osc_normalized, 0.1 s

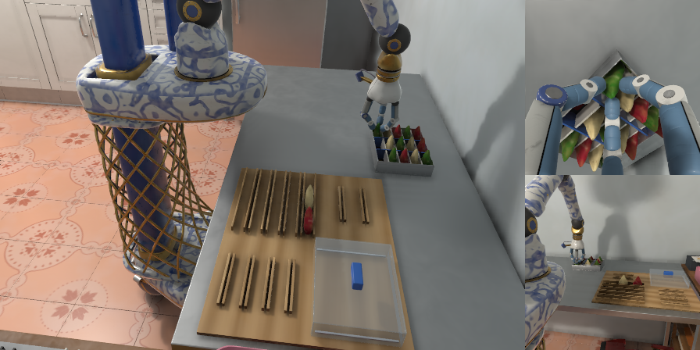R 558 13 59, 4 11 -99, 96 27 7, 17, tips 0 -17 147, 15 9 147, -14 8 146. Base. Camera 354 -1044 629, -10 80 -60, 99 13 2

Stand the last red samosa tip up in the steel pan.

[-0.018, -0.040, 0.088, 0.000, 0.000, 0.000, 0.75, 0.000, 0.000, 0.000, 0.000, 0.000, 0.000, 0.000, 0.000, 0.000, 0.000, 0.000, 0.000]
